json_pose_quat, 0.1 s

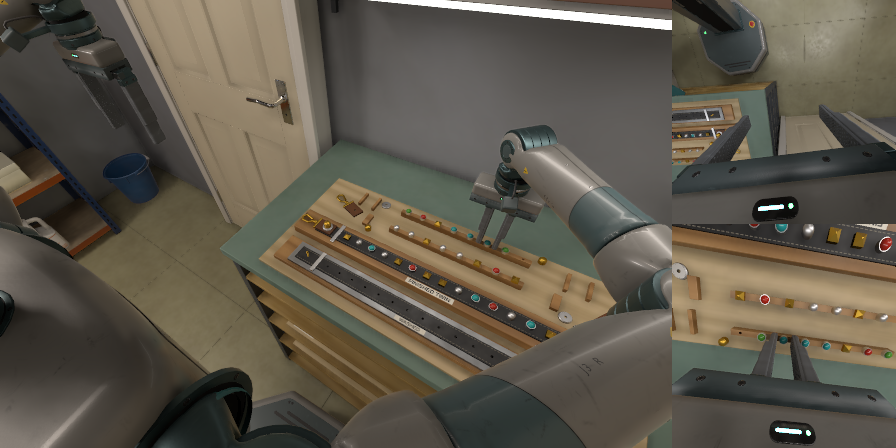R 690 -304 44, 0 0 -100, 7 100 0, 25. L 402 398 334, 0 0 -100, 0 100 0, 128. Base. Camera 118 -285 666, 54 39 -74, 51 -86 -8
{"right": {"position": [0.690, -0.304, 0.044], "rotation": [0.000, 0.037, 0.999, 0.000], "gripper": 0.025}, "left": {"position": [0.402, 0.398, 0.334], "rotation": [0.002, -0.001, -1.000, 0.002], "gripper": 0.128}, "base": [0.000, 0.000, 0.000]}

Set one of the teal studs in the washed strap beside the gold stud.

{"right": {"position": [0.690, -0.304, 0.040]}}
